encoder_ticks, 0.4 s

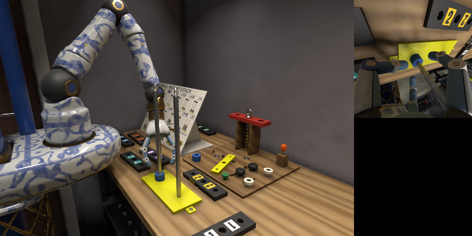R joints -27 40 -34 137 -12 19 123, 321 -130 60, -18 -42 -89, -37 -81 45, 57, tips 0 -20 133, 39 22 147, -39 22 147. Torso joints 578. Base. Camera -6 -786 431, 50 82 -28, 85 -53 -3
1744,2500,1657,3605,1908,2262,3451,57,0,-20,133,39,22,147,-39,22,147,578,0,0,2048

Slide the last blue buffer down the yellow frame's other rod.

1634,2420,1614,3623,1829,2287,3407,57,0,-20,133,39,22,147,-38,23,147,578,0,0,2048
